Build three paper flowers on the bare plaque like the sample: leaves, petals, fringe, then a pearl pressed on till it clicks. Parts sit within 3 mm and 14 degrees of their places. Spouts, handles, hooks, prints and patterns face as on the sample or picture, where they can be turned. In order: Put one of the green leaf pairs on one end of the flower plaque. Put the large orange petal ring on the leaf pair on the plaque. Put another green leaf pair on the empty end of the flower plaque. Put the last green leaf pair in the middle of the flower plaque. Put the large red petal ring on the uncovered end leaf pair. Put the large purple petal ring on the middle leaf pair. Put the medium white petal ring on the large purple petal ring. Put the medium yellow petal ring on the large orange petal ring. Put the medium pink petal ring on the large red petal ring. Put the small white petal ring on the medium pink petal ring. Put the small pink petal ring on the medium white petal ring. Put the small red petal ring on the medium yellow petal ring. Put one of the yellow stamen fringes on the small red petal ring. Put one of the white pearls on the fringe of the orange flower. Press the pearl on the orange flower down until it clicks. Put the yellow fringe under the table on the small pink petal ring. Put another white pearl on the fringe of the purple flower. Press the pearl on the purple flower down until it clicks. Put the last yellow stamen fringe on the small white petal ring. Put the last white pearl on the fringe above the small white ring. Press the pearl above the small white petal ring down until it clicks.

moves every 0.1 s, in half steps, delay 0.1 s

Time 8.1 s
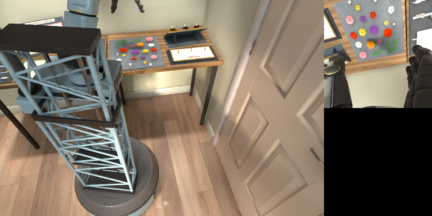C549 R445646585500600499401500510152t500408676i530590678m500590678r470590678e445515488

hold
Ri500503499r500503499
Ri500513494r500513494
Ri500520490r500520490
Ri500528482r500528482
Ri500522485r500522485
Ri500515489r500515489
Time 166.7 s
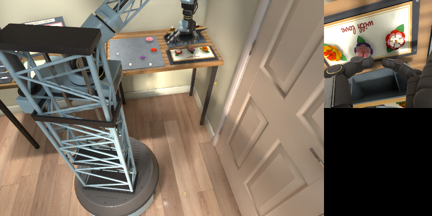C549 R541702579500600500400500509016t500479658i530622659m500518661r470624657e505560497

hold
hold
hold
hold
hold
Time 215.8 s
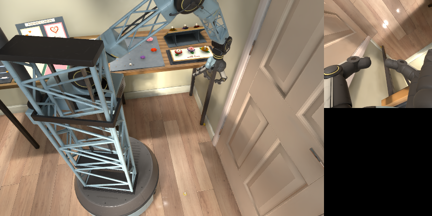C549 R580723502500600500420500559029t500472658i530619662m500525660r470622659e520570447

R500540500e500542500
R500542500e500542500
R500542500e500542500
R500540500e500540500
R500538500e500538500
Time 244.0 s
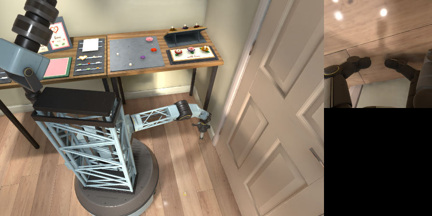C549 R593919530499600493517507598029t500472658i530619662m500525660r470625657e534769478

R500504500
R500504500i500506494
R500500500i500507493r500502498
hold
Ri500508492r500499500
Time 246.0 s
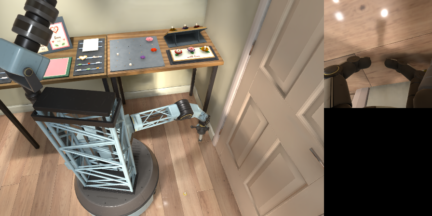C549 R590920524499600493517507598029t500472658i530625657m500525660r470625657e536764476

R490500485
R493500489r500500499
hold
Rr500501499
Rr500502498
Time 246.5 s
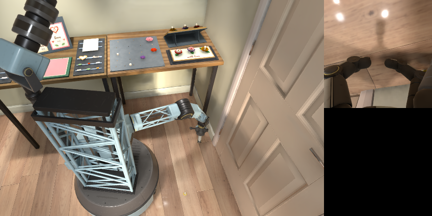C549 R588920521499600493517507598029t500472658i530625657m500525660r470624657e536761475

hold
R498500498r500500501
R495500493
R489498489
R486498484
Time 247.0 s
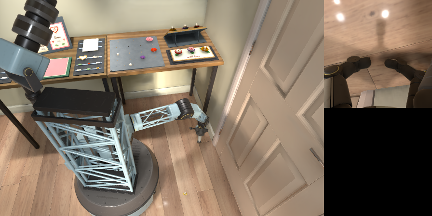C549 R587920521499600493517507598029t500472658i530625657m500525660r470627655e536760474

R482500480
R480500478
R480500478r500502498
R480500478r500499500
R484500482500498502500
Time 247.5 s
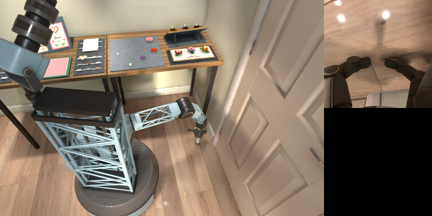C549 R583920516499600493518507598029t500472658i530625657m500525660r470625657e537755473

R489500489r500500499
R493500493r500505496
Rr500505496
Rr500505495
Rr500502498
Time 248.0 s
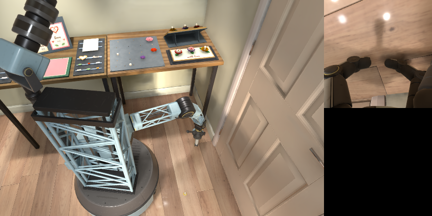C549 R580920512498600493517507598029t500472658i530625657m500525660r470623659e537753472

hold
hold
R500496500
R500490500
R500484500
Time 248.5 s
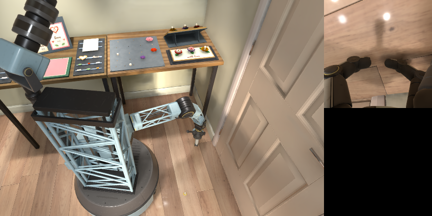C549 R580920512498600493517507598029t500472658i530625657m500525660r470625657e537753472

R500478500
R500474500
R500474500
R503482506500496500500
R505490513500488500500
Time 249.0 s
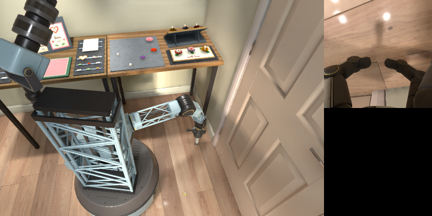C549 R580914512499600493517507598029t500472658i530625657m500525660r470625657e537748471

R507496523502476500500
R514494532504466498500
R519494542504458500500
R521494549506452501500e508528483
R522498553506448501500
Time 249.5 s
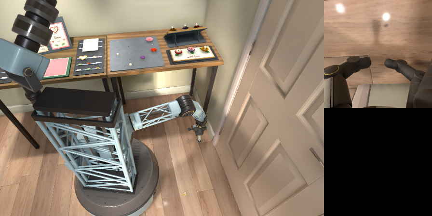C549 R583912520500600495491505600029t500472658i530625657m500525660r470625657e537750471

R524500555506444501500
R524506555506444503500
R523510549506450503500
R519512544506466503500
R518510540506482501500
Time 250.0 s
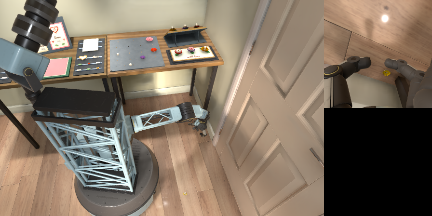C549 R589912533499600500448499585029t500472658i530625657m500525660r470625657e538763469

R513510530504494500500
R508506521
R503502510
R502500504
hold
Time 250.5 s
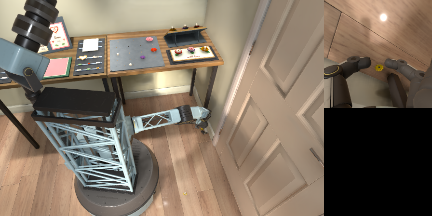C549 R592914541497600503437496578029t500472658i530625657m500525660r470625657e537771472

hold
R501498492
R502496484500504498500
R501494474498510498500
R500494464496516498500
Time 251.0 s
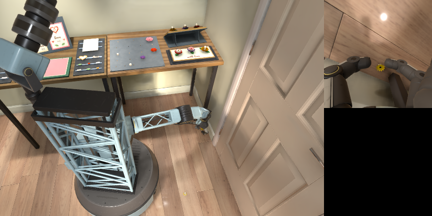C549 R592914540498600503438496578029t500472658i530625657m500525660r470625657e537769471

R503494456494526497500
R506494450494534497500e505470489
R506498448494538497500e505476491
R504500448492542497500e503480494
R503502454492544499500
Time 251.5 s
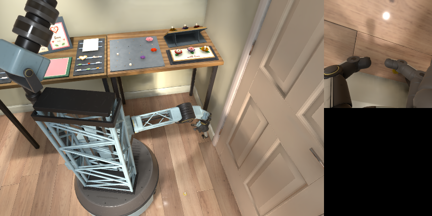C549 R593913529501600499457501590029t500472658i530625657m500525660r470625657e538761468

R505504460494540499500
R503506470496530500500
R502504480496520500500
R499512490498510500500
R498518498
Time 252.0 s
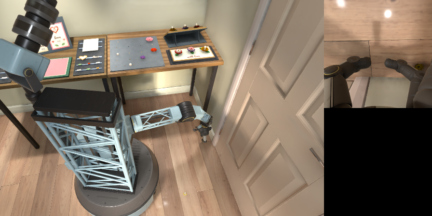C549 R594914518501600493492507600029t500472658i530625657m500525660r470625657e539759468

R500520500
R502512500
R500506500
hold
hold
